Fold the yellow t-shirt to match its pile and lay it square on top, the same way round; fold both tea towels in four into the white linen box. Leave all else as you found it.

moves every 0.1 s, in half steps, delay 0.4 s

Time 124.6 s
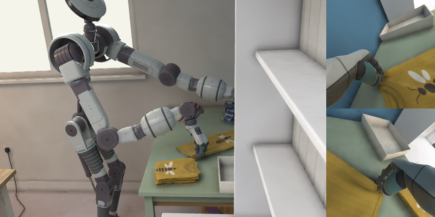C520 R533716649488597521548525415000t521552653i532566654m506564654e415685650 L614715696503600494451507587000t523446653i529427654m507446650e501632760

hold
hold
Rt504526489i497484493m500494497 Lt502475489i500517494m500499500
Rt502508495i497497497m500504499 Lt500494496i500506497m499487503
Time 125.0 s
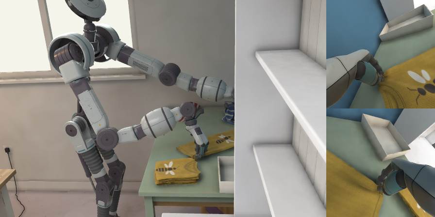C520 R533716649488597521548524415000t521552653i532566654m506564654e415685650 L614716696504600494451507587000t523446653i529427654m507446650e501632760

Rt501488500i498512500m500513500 Lt499513500i501494500m499475504
Rt501480500i498516500m501514500 Lt499518501i500490500m499476505
Rt501478501i499517500m500517501 Lt498524501i500489501m500484502
Rt500488501i499508501m500509501 Lt499514500i500494500m500491500
Rt500497501 Lt499506500
Rt500501500
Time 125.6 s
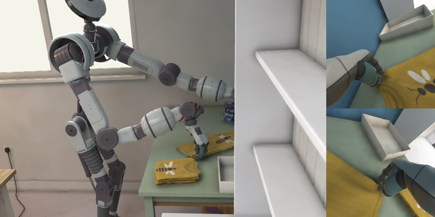C520 R533716649488597521548524415004t521548652i530573654m506572653e415685650 L614716696504600494451507587004t523451652i530424654m506429654e501632760

Lt500499500
hold
hold
hold
